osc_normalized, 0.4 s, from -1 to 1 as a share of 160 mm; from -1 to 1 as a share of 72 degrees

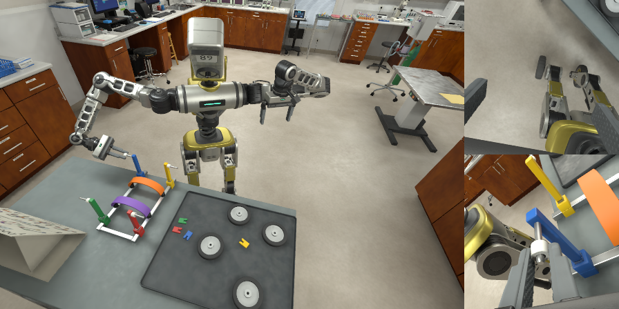R 94 -436 154, 30 87 -38, 79 -45 -42, 16. L 267 241 388, 0 0 -100, 0 -100 0, 110. Base. Camera 963 -157 883, -71 22 -67, 25 97 5

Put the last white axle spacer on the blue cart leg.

[0.071, 0.121, 0.006, -0.005, -0.003, -0.006, 1.00, 0.000, 0.000, 0.000, 0.000, 0.000, 0.000, -1.00, 0.000, 0.000, 0.000]
